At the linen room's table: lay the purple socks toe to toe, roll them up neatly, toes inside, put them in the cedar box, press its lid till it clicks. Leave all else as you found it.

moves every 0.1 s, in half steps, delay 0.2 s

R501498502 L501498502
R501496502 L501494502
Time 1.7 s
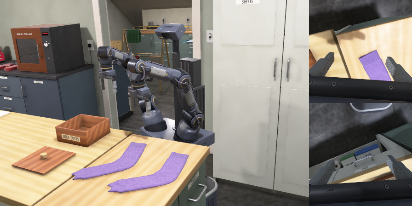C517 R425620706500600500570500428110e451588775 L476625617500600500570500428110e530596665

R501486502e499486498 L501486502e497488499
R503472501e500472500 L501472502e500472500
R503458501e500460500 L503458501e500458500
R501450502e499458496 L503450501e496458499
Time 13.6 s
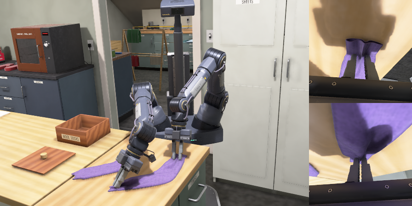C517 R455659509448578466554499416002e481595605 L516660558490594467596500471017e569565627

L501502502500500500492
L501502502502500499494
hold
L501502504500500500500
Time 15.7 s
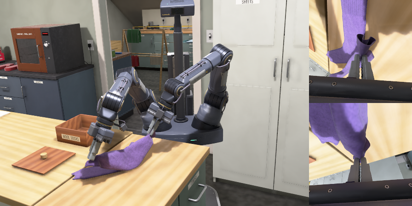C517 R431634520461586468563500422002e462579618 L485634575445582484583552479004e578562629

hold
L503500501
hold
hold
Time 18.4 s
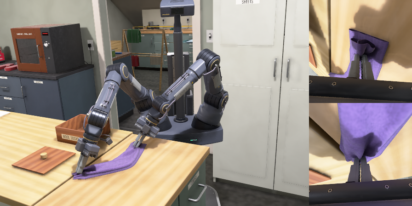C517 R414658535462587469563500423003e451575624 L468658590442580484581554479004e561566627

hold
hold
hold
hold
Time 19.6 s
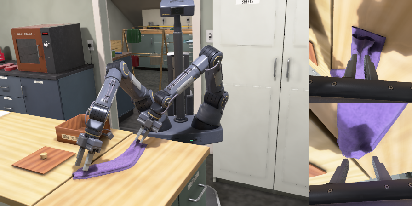C517 R422650533467587463575500434050e452572628 L477649590447583483584550478015e568561632

R627476470502430499500 L628472507493502477540
R631478471502428499500 L632474506490500476540
R633476470502428499500 L635472507490500476530
R636478471502426499500 L637470507492502475500
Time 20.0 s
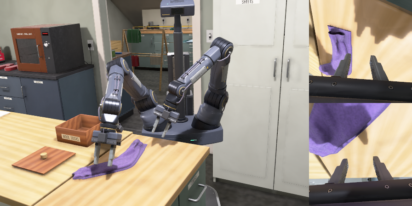C517 R448645527488588454597501477053e451571629 L503643592459589478590535475054e583553644

R631480475502428499500 L634472505493502477500
R625480477501432497500 L635472507492500475500
R613480481499438498500 L631472509492500475500
R587484485500452500500 L626472508493500477500
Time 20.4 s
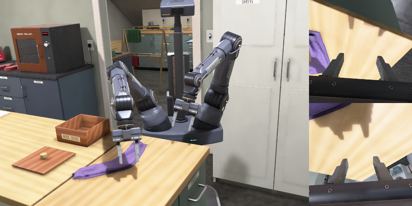C517 R475641521513589455596500528053e452576623 L530637593474593472594518473070e597550658

R558490492500468500500 L618474507493502479500
R528494497500484500500 L590480505495502483500
L558486503496500489500
L528492502
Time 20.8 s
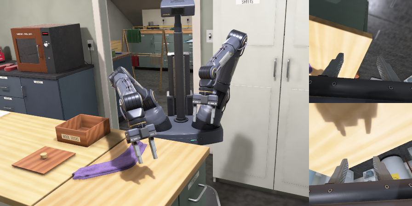C517 R489639519524589460586500551053e456581618 L554632594487594468596503471070e606550671

hold
L501498502499500498500
hold
hold
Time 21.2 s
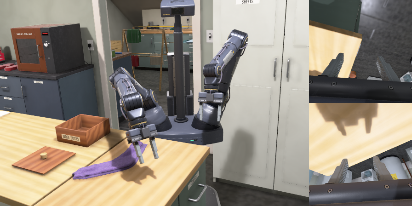C517 R489639518524589460586500552053e456581618 L558631594490594467596500472070e607550673

hold
hold
hold
L498498501
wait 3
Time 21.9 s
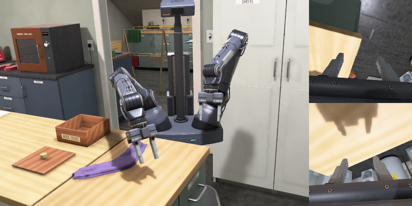C517 R489639518524589460586500552053e456581618 L557631594490594467596500472070e607550673

B499496497
B495486489
B490471478
B485458467
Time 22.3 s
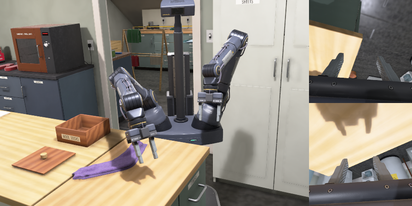C517 R485639519523589460586500551053e452581620 L555632594489594467596501470070e604550673

R491498505499500498500 B482449460
B480445456
B481448459
B483454464
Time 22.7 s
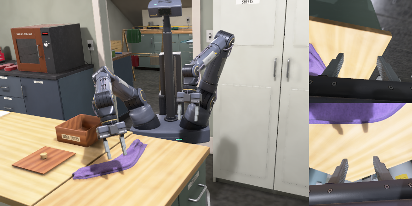C517 R445639534519588458591500541053e425581637 L523631601486594469592500460070e582550673

B488465472
B493479482
hold
hold
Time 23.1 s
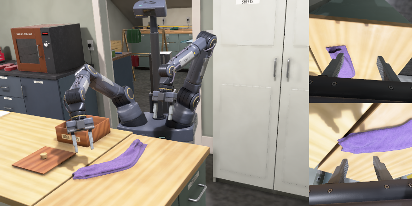C517 R416639548516588456594499533053e405581652 L499631608484594470588500453070e565550675

hold
R497498503
hold
hold
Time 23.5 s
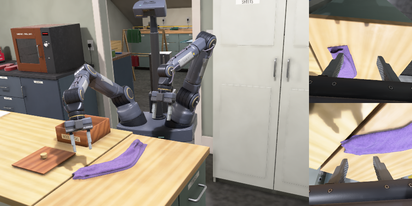C517 R418639548516589456594500533053e406581652 L500631607484594470588500453070e565550675

hold
R506512492500498500500 L501498496496508495515
R510528480500496500500 L498498488493520490500
R516550464500494500500 L495498477488538481500
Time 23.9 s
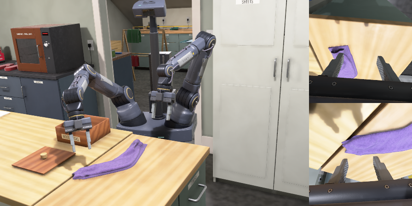C517 R418640547516588456594500533053e406582651 L500631607484594469587498451070e565550674

R518564452498494501500 L492498467482554476500
R519566454498494501500 L489496466479562475500
R516554465498494501500 L488496468481562479500
R511536482 L487494473482560483500
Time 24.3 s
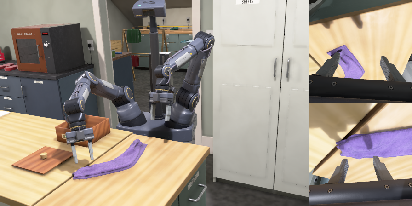C517 R421652538518588457593500537053e409593642 L498631601487592464564480426085e562550671

R506526492 L486494475481560485500
R501516497 L484494478480556490500
R501510497500500500497 L484494478480556492500
R502504499 L486494481480554492500
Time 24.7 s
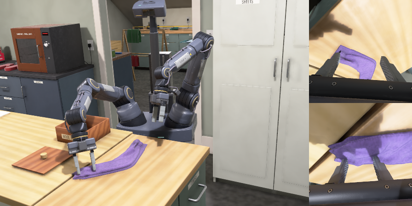C517 R423658535518588457592500539053e411598639 L495630595480589458525464410085e561550669

R503502501500500500490 L486494483479550494500
R501502502500500500490 L485494486475550495500
R499500503500500500490 L483494487476548497500
R499500503500500500490 L484494488473546496500
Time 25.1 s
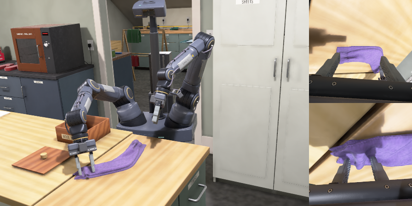C517 R423659535518588457592500539040e411598638 L492629591468584455490450414085e563550669

R499502503500500500490 L484494490472544498500
R501500502500500500490 L484492495470544499500
R501500502500500500490 L486490494472542498500
R501502502500500500490 L486492496470540497500
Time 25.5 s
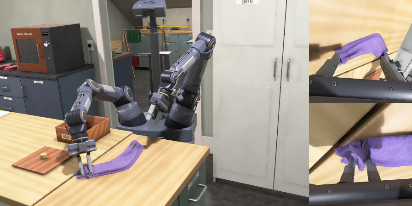C517 R423659535518588457592500539020e411598638 L489628589454575452464435433085e564551669

R501502502500500500493 L487492498468538498500
R501502504500500500495 L487492500466536498500
R501500504 L487492500466536498500
R504490507 L488494502466534498500
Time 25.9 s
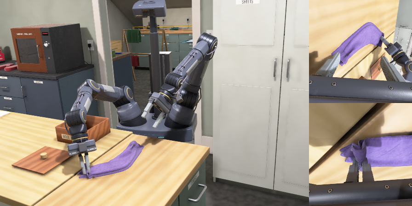C517 R423659535519588456592500539006e411598639 L486627588442565451448424461085e567552668

R508476512 L489494504466532498500
R514450519 L491492505464530499500
R519428526500496500500 L493490504462530500500
R525416532499488503500 L496490506460528500500
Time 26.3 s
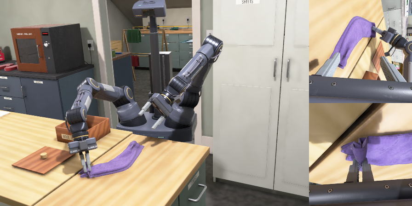C517 R424654537519588457592500539006e411594641 L483626588432554451441419493085e575557663

R529410539497476503500 L496488506460526500500
R535404543496464501500 L494488508460524500500
R534402548494454502500 L494488508460522500500
R536404547495450504500 L496492508460522500500e540550473
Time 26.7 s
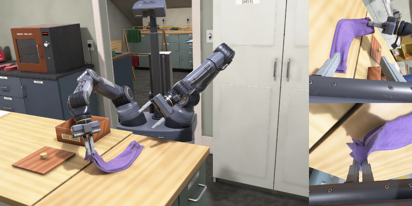C517 R430636544524588458585502553006e410584647 L482624589423540451443422527085e589568655

R537404551495448504500 L497492509460520500500e534548476
R540414552494448502500 L497490511456520499500e534550476
R541428556494448502500 L501490510456518499500e533548479
R547448561492446502500 L503492510458516499500e525538486
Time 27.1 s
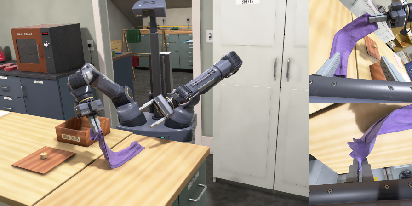C517 R438617554536587466561507579006e410579651 L482622590416527453448434555085e596578651

R548466566493446504500 L503492510458514501500e520532489
R549476568493444504490 L506492511458512501500e513522494
R550478570495444504500 L507492510458510501500e503508497
R550482570495444504500 L509492510458510501500e499500498
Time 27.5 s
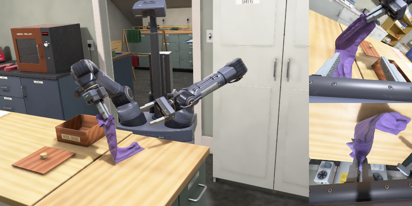C517 R448609567545586477525513596006e408575656 L483620591411513456455454577085e601584649

R548482571495444504500 L509492508459508503500
R547482567494446502500 L511492507459506503500
R543484562494452502500e499500503 L513494508461504502500
R532486548496464501500 L511494507469504502500
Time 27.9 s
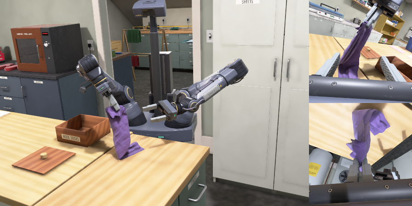C517 R458605581549587492487517598005e408572659 L485619593409499459460479589085e602586648

R519490532498476501500 L508496504482502502500
R510494518498486501500
hold
L499498503
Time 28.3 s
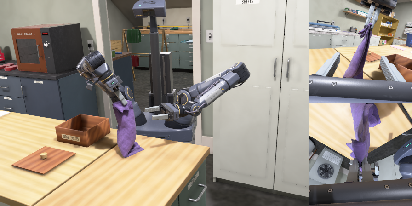C517 R463603588549587499468519593005e408572659 L487619593408492461462493592085e604589648

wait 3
R499500503
R497500503
hold
hold
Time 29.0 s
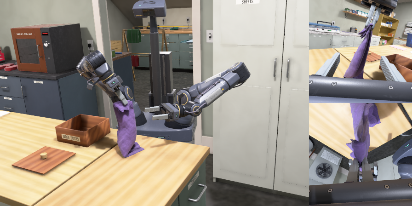C517 R463603588549587499468519593005e408572660 L487619593408492461462492592085e604589648

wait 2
L494494502495502497500
L480478502484506490500e496498493
L462458500472508479500e489492491
L457446497467506475500e486488490
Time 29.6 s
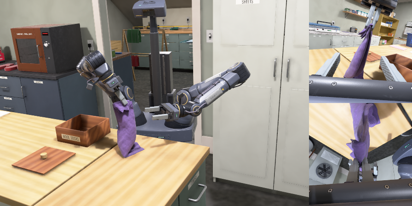C517 R463603588549587499468519593005e408572660 L486618593408492462463495593085e603588647

L468456498473504481500e487490492
L485476500e494496496
L496494501496500499500
hold
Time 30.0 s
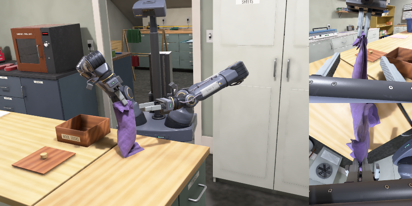C517 R462603588549587499468519593005e408572660 L479609592406499467467518593085e601586646

L501498502500500500500
hold
R501498504
R510500505 L499500503
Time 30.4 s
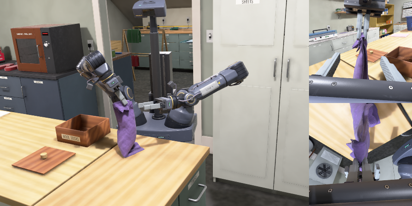C517 R463603588549587499468519593005e408572660 L479609592406499467467519593085e601586646

R520500510500498500500
R536500514
R546498519
R553498521
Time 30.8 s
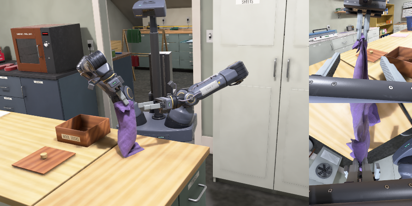C517 R465603589549587500467519593005e408571660 L479609592406499467467518593085e601587646

R553498521
R555500520
R550500520 L499498503500500500460
R538498515498498501500 L499498503500500500460
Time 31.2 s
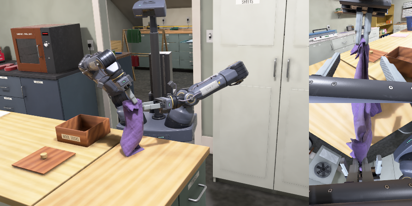C517 R476604593549587500467519593005e412569660 L479609592406499467467518593085e601587646

R525498511 L499498503500500500460
R511498507
hold
L499498503500500500460
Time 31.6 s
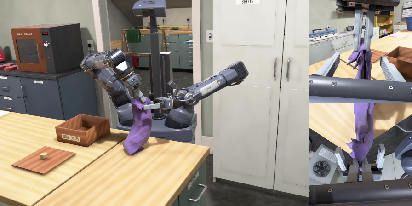C517 R484604595548588499467519592005e414568660 L479609592406499467467518593081e601587646

L499498503500500500460
L501498504499500498460
L501500504499500498460
L499500503
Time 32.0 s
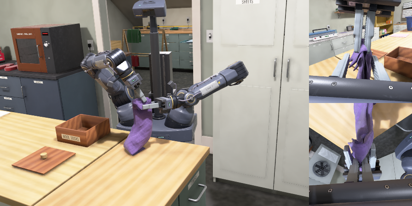C517 R484604595548587499467519592005e414568660 L479609592406499467467518593033e601586646

hold
R501500502 L499498503
hold
hold
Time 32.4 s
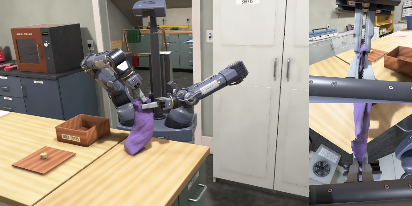C517 R484604595548588499467519592005e414568660 L479609592406499467467519593006e601586646

L497498503498500501500
R499498503500500500520
hold
hold
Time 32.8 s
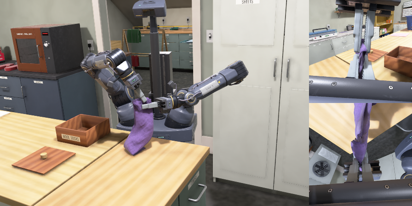C517 R484604595548588499467519592005e414568660 L479609592406499467467519593006e601586646

hold
hold
hold
R499496503
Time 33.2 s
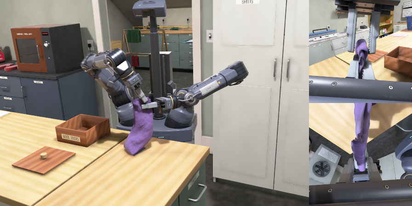C517 R484604595548588500467519592025e414568660 L479609592406499467467519593006e601586646

R495486504
R491476505
R480466502499502504500
R470466499497504511540 L499498503505500503500
R458478493492506521540 L501498502523500507500
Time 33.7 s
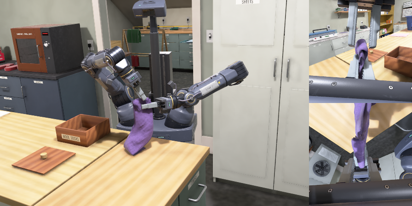C517 R482600595547588499467519592025e414568661 L479609592406499467467519593006e601586646

R450494487488506527540 L501498502545498515500
R445500484485508532540 L501498502571496526500e509518495
R442502483485508532540 L499498503593496535500
R445504486485506532540 L501498502601496539500
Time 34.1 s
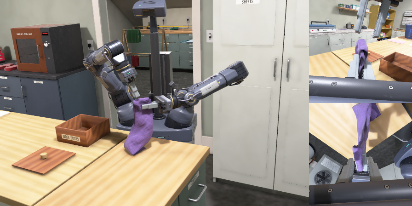C517 R472597592531595490468520593042e417565663 L479609592406499465466486593006e602588646

R448504487486506530540 L498500501603498541500
R462502491490506522535 L499500503603498541500
R475502493494504514500 L501498502603500541500
R489498497496502508500 L501498502601500541500
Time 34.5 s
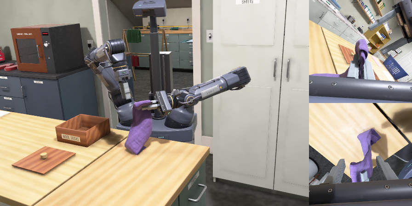C517 R462598589511598481468522592079e418562666 L479609592407498463479420556006e604595643

R496498501 L499498503601500541500
L497498503601502541500
L499498503601502541500
L501500502601504539500
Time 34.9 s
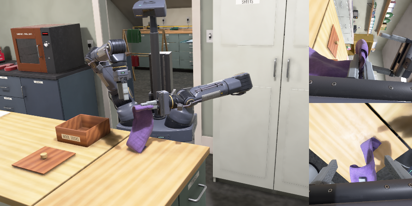C517 R461598588507597479468522592100e419562666 L479609592408499462507401487006e606602641

L499498504601504541500
L499498503603506541500
L497498503603506539500
L497498503603506539500
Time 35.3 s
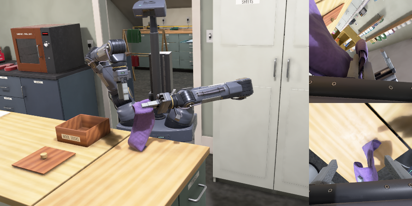C517 R461598588507597479468522592100e419562666 L479609592407499464530440426006e607608640

L497498505602504537500
L499498504604504536500
L501498502605504538500
L501500502605504538500
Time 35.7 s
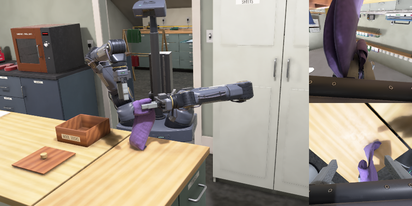C517 R461598588507598479468522592100e419562666 L479609592406499466533515407006e608610639

L499500503603504534500
L499498503605504534500
L497498505605504534500
L499500504603504534500
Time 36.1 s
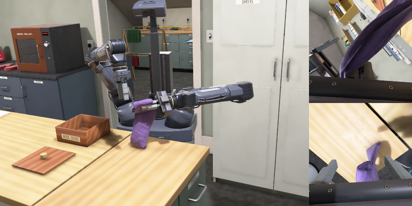C517 R461598588507598479468522592100e419562666 L479609592405499468518581445006e608610639

L499500503606504535500
L499498503605504534500
L499498503605504534500
L499498503603500532500e496476506
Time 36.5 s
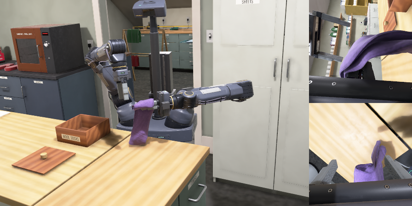C517 R461598588507598479468522592100e419562666 L479609593404499470494599516006e607608639

L499498503603500532500
L499498503605500532500e494472506
L499498503607500533500
L499498503605500534500
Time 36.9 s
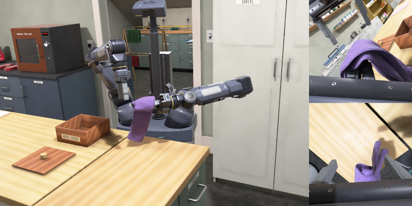C517 R461598588507598479468522592100e419562666 L479609592405499470475558578006e606602641

L499498503603498534500
L501500502605498534500
L501500502601498535500
L499498503604496536500e492478507
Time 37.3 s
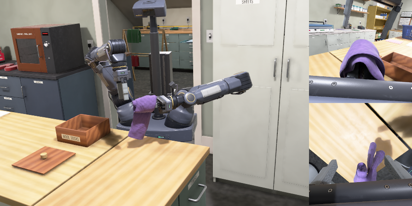C517 R461598588507598479468522592100e419562666 L479609592405499468469483594006e605598642

L498498501604496536500e493484504
L500498500604498536500
L501498502605498538500
L501500502605498538500
